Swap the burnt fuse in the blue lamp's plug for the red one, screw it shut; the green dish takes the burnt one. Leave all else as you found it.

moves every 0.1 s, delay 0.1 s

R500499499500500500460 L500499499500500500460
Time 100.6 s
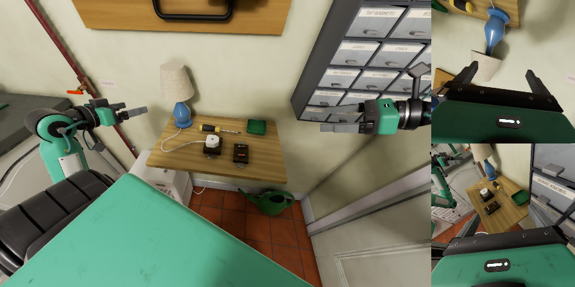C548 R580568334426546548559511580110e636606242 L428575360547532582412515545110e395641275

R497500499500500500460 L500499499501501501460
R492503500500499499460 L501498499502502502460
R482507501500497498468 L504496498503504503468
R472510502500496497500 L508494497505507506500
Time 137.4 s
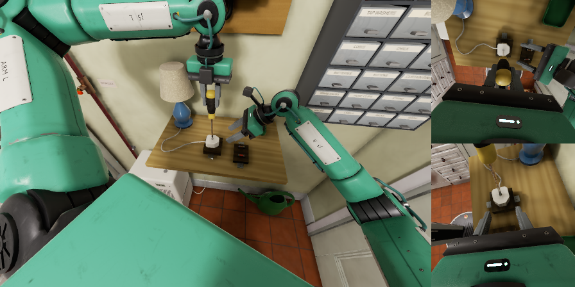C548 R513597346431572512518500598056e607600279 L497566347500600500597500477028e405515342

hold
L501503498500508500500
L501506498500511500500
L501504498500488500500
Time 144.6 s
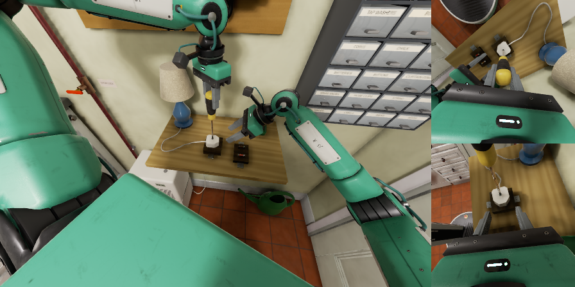C548 R513597346431572512518500598056e607600279 L497567348500600500424500565028e408493328

L499498499500448500500e502499501
L499498499500447500500e501501502
L499499499499447500500e501501502
L500498498499451500500e503496497
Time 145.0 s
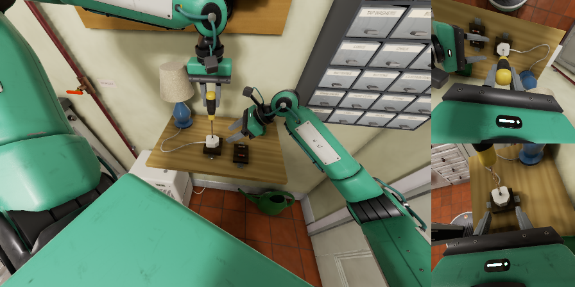C548 R513598346431572512518500598056e607600279 L497567348500600500400500492028e408493328

L500496498500466500500e503495497
L501494497500488500500e500503504
L501495498500518500500e496516513
L500498499500543500500e496521517
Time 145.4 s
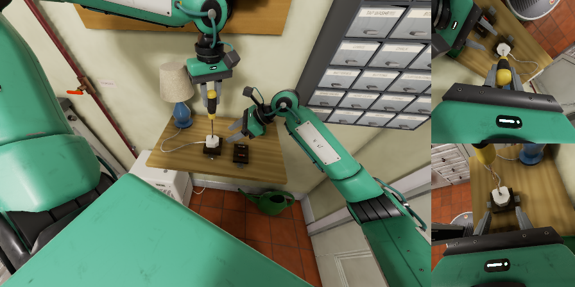C548 R513597346431572512518500598056e606600279 L497565348500600500403500474028e407495329

L501499499500554500500
L502498498501555500500e499517514
L501498497501554500500
L501499498500555500500
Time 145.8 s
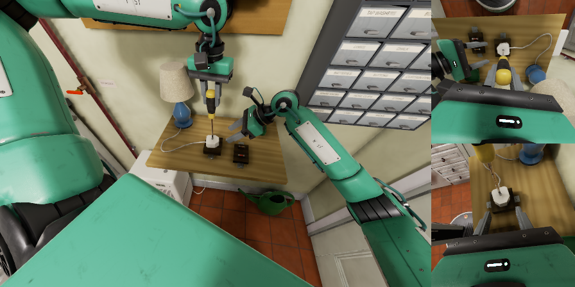C548 R513598346431572512518500598056e607600279 L497565348500600500415500553028e405502334

L501499498500555500500e500515511
L501499498501555500500
L500499498500556500500
L500499498500556501500
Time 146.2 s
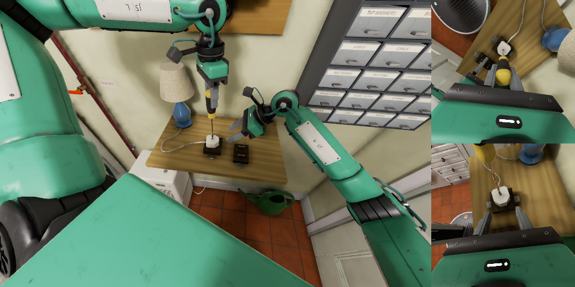C548 R513598346431572512518500598056e607600278 L497565348500600500472500596028e405507337

L501499498501555500500
L501499497501555500500e501513508
L500499497500555501500
L500499498500556501500
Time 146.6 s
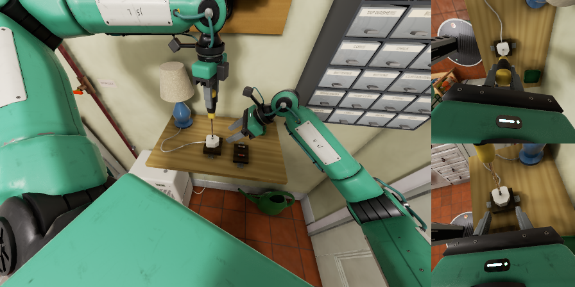C548 R513597346431572512518500598056e607600279 L497565347500600500561500579028e405512341

L500498498500556500500e500512507
L499498498500555500500e500505503
L499499499500555500500
L500499498500555500500
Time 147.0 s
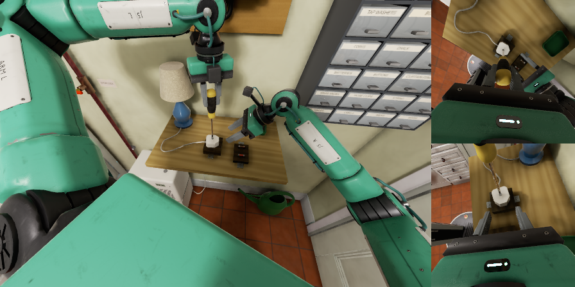C548 R513597346431572512518500598056e607600279 L497565347500600500600500508028e404515342

L500499498501556500500e501500500
L500499499501556501500
L500498499501555501500
L500499499500551500500e501510506
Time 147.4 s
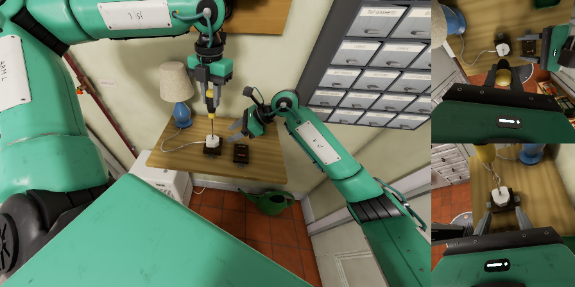C548 R513597346431572512518500598056e607600279 L497565347500600500572500431028e404516342

L500499499500532500500
L500499499500512500500
L500498498
hold
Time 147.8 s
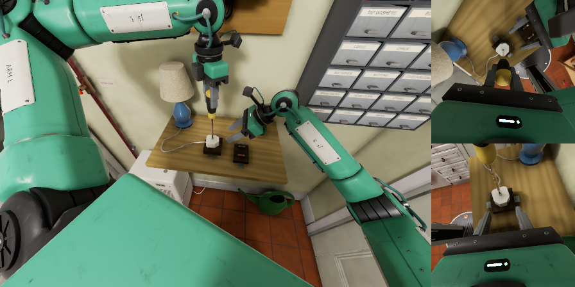C548 R513597346431572512518500598056e607600279 L497565347500600500550500413028e404517343

L500499498500501500500
L500501499500508500500
L500503500501511500500e501495498
L500502499501493500500
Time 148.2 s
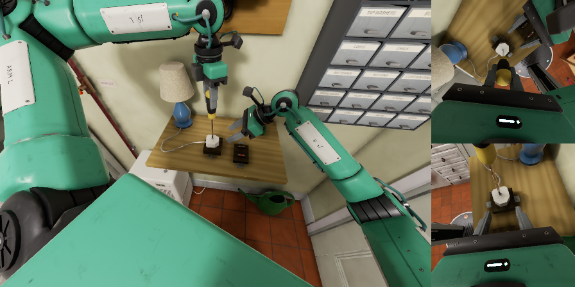C548 R513597346431572512518500598056e607600278 L496567348500600500541500409028e404517343

L501499498500474500500
L501499498500478500500
L501499499500492500500
hold
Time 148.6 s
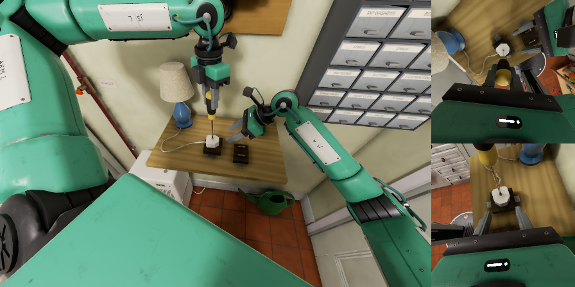C548 R513598346431572512518500598056e607600279 L497567348500600500563500422028e404514341

L500498498
L500498498
hold
L500499499500499500500
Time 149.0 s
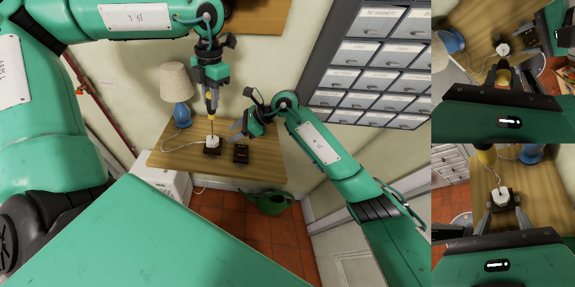C548 R513598346431572512518500598056e607600279 L496567348500600500563500422028e404514341

L501499498500484500500
L501498498500464500500
L501498498500452500500e502491496
L501498498500448500500
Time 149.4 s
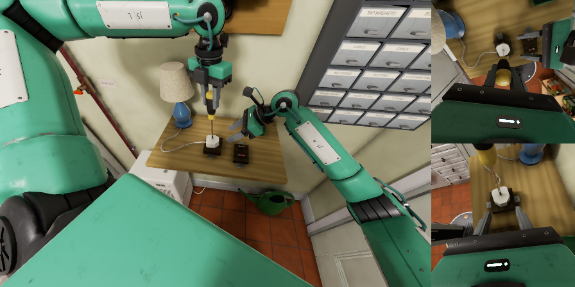C548 R513598346431572512518500598056e607600279 L497567347500600500591500458028e404511340

L501499498500448500500
L501499499500448500500e503489494
L501499499500448500500
L501498499500449500500
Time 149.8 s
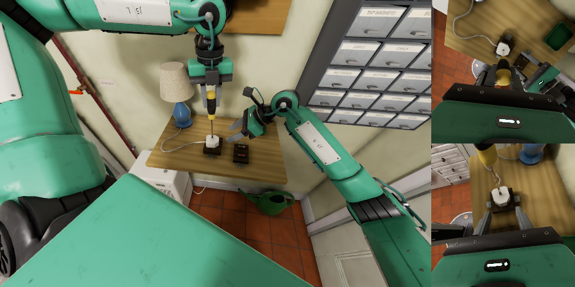C548 R513597346431572512518500598056e607600279 L497567347500600500597500525028e405507337

L501498498500449500500e503487493
L501498498501448500500
L500499499501448500500
L500498499500448500500e505487492
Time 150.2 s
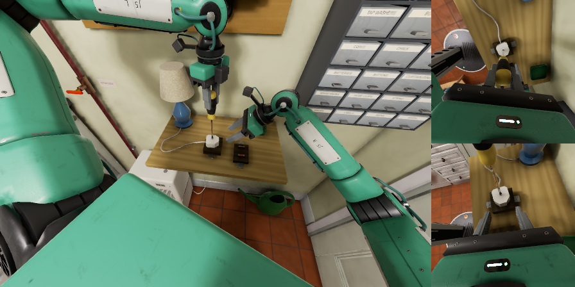C548 R513597346431572512518500598056e606600279 L497567347500600500542500591028e406499332

L500498500500448500500
L500499500500449500500
L500498499500449500500e507486491
L500498499500448501500e504495498
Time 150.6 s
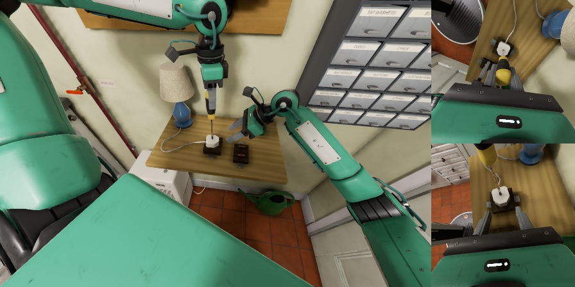C548 R513597346431572512518500598056e606600279 L497567348500600500467500594028e408493328

L500499499500448500500e504497499
L500499499500448500500e502498500
L500498499500448500500e501501502
L500499499500449500500e502499501
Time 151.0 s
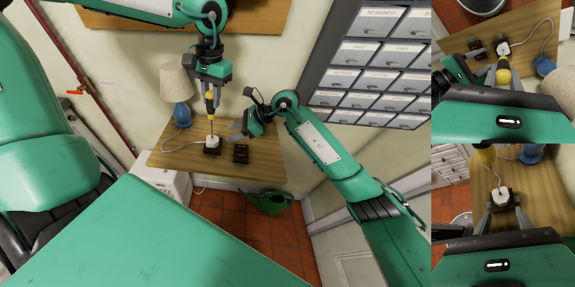C548 R513597346431572512518500598056e607600279 L497566348500600500414500551028e408492327

L500499499500448500500e501501501
L500499498500448500500e501500501
L499499498500449500500e501501501
L499498498500449500500e500502502
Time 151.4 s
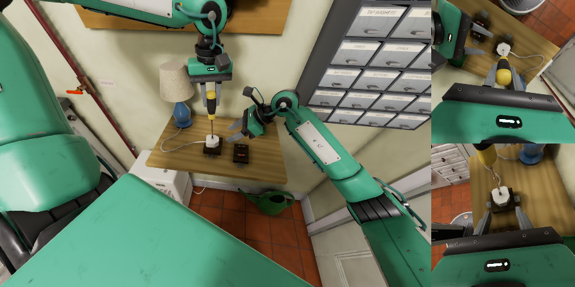C548 R513597346431572512518500598056e607600279 L497567348500600500406500467028e408492327

L500498498500448500500e502499500
L500499498500448500500e503498500
L500499498500448500500e503496498
L500499498500449500500
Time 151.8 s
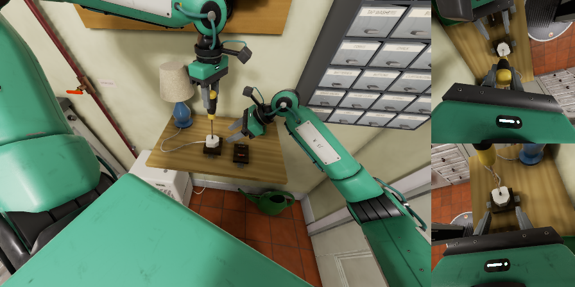C548 R513597346431572512518500598056e606600279 L496566348500600500457500410028e408492326

L500496498500461500500e506488491
L501494498500480500500
L501495499500493500500
L500497499500498500500
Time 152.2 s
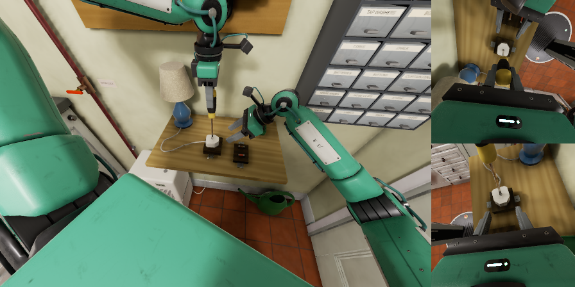C548 R513597346431572512518500598056e606600279 L496565348500600500493500400028e409488324

L500498498
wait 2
L500498498
L498497499500500499500
R498500499500499499500 L492497499500500498500
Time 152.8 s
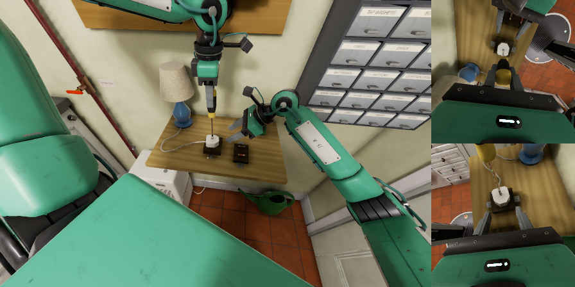C548 R513597346431572512518500598056e606600279 L496565348500600500493500400028e408488323

R495501499500499499512 L484497499500500496500
R489503500500498499500 L474496500499500493500
R484506501500496498500 L466497501499500491500
R478508502500495497500 L465499501499500491500e450540493
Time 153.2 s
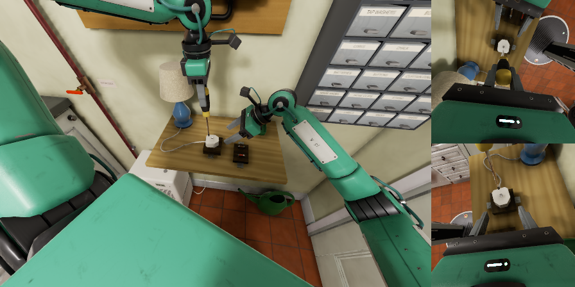C548 R509599346432573510515500599068e603599281 L488564348508600499493499400028e392497320

R475509502500494497500 L469499500499500492500e456542494
R476511502500495497500 L477499500499500494500
R480511501500496498500 L486498499499500496500
R485510500500497499500 L494498499
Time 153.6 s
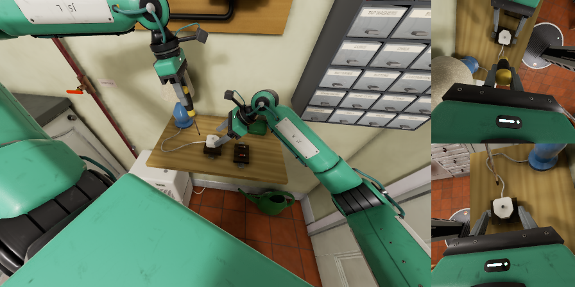C548 R499604348435576505507500600068e596598286 L476564349520598497493498400028e378512317

R490508500500498499500
R494506499
R497504499
hold
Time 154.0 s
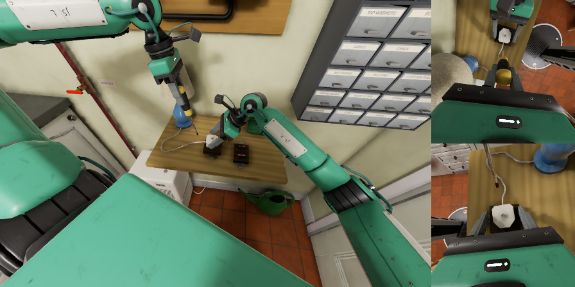C548 R495607348436577503505500600068e593599287 L475564349521598497493498400028e377513317

hold
R500499499500500500473
hold
hold
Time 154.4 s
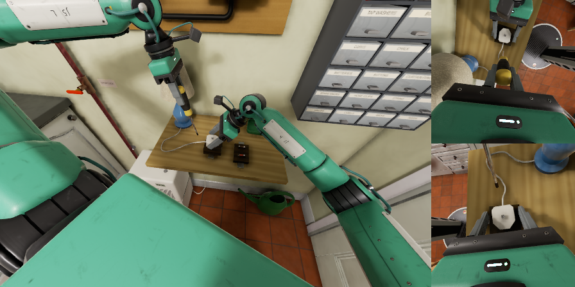C548 R495608348436577503505500600049e592599287 L475564349521598497493498400028e377513317

hold
R500498498
R500496498
R501494498500500500490
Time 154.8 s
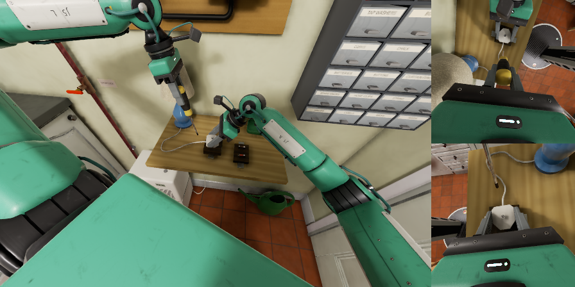C548 R494607348436577503505500600048e592599287 L475564349521598497493498400028e377513317

R501492499
R500491499
R500492499
R500494498
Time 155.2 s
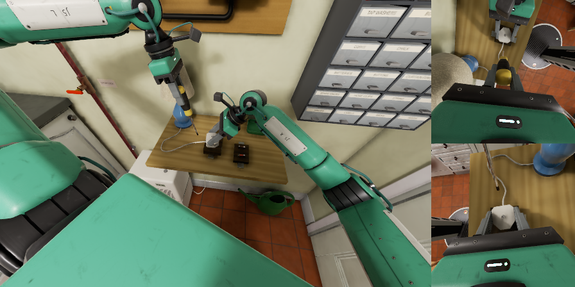C548 R495604348436577503505500600048e592597288 L475564349521598497493498400028e377513317

hold
hold
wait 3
R501497500
R501496501500501500500
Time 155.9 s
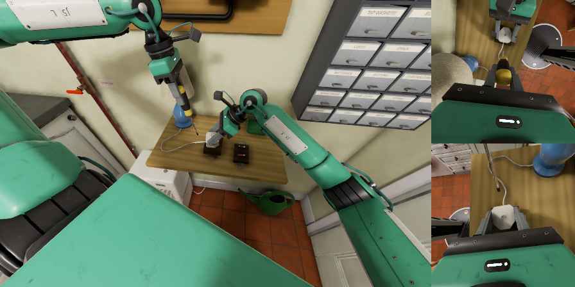C548 R495603348436577503505500600048e592596288 L475564349521598497493498400028e377513317

R502495507501503500500
R503495514501504500500
R504497523500507500500
R505500531500509500500
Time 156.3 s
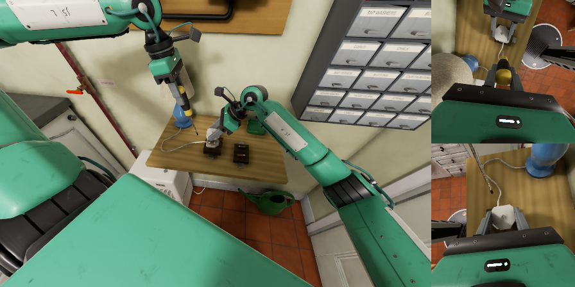C548 R496602355436577507511500599048e591594289 L475564349521598497493498400028e377513317

R506503535501510500500
R506506535501510500500e487498505
R506512531500508500500
R504517524500506501500
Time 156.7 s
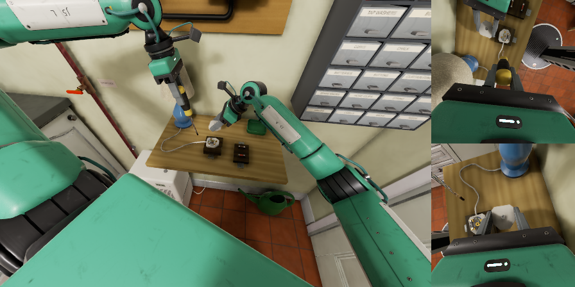C548 R498604369438577515523500597048e588592291 L475564349521598497493498400028e377513317

R504521515501504500500
R503521508
R501516503501501500500
R500512501
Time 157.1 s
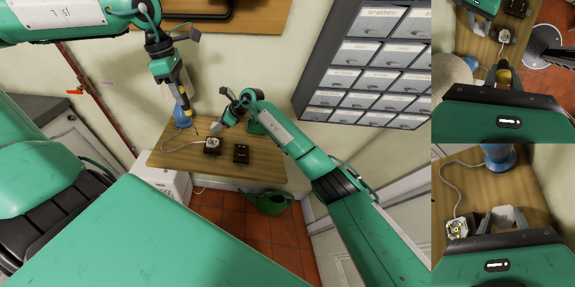C548 R499614375438577518528500596048e585594291 L475564349521598497493498400028e377513317

R500507499
R500503499500500500515
hold
hold
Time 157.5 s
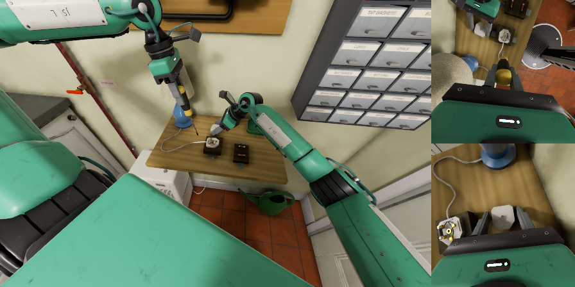C548 R499617376438577518528500596063e584596291 L475564349521598497493498400028e377513317

hold
hold
R501499498
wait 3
R500495499
R500491498
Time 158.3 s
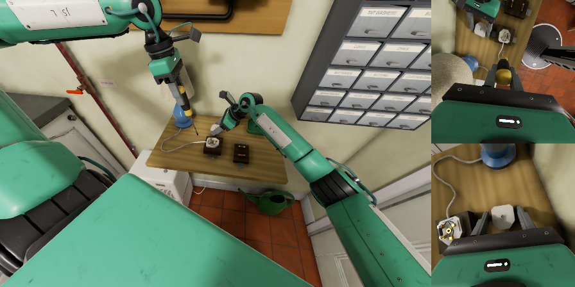C548 R499617375438577518528500596063e584596291 L475564349521598497493498400028e377513317

R500484496
R500479492500500500460
R499475486500500500460
R497474480500499500460
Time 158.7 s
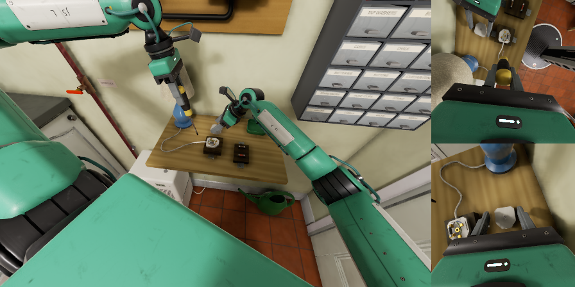C548 R499610373438577518528500596052e586593291 L475564349521598497493498400028e377513317

R497477473500497500478
R496483466500494500500
R495490462500491500500e508507494
R495495461500489500500e506509494
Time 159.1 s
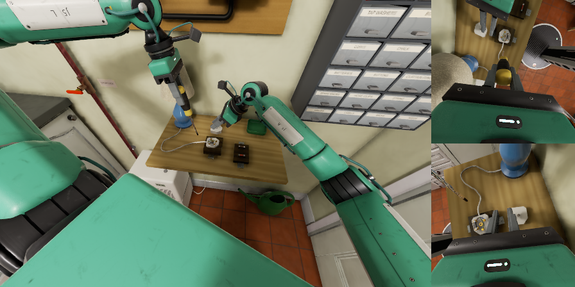C548 R497601361438577515522499597019e591593290 L475564349521598497493498400028e377513317

R495498464499489500500e505509494
R496500470499491500500
R498501479500493500500
R499500487500495501500
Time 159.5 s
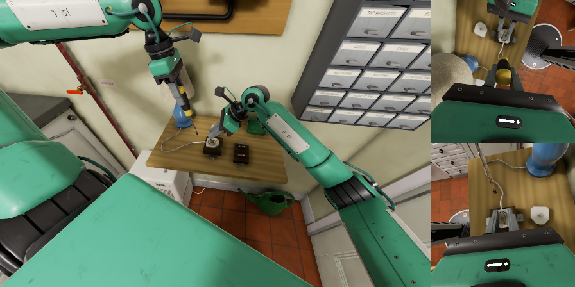C548 R495601347436577505508500600019e593596287 L475564349521598497493498400028e377513317

R499499493
hold
hold
hold
